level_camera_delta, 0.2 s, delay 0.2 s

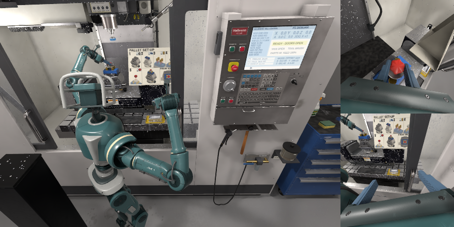R -40 433 795, -12 39 91, 96 -17 20, 110. L -547 439 1472, 65 64 41, 54 -1 -84, 35. Base. Camera 1886, -2 55 83, 100 3 0

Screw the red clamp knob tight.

R499500500500500500500 L497503500499480501515 B500500500
